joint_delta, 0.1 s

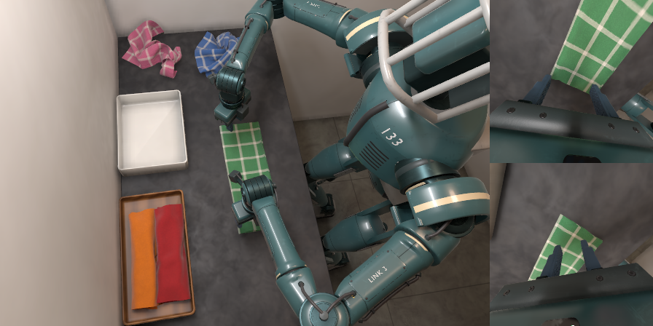R joints 71 51 -82 113 80 -91 106, 393 -207 73, -8 -1 -100, -71 -71 6, 36. L joints 84 32 -101 111 -98 79 5, 383 91 57, -3 1 -100, -96 -26 3, 74. Torso joints 325. Camera 511 372 1063, -12 -40 -91, -99 15 6

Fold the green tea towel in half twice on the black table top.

R494517496555466518484500 L500487513473515509563496
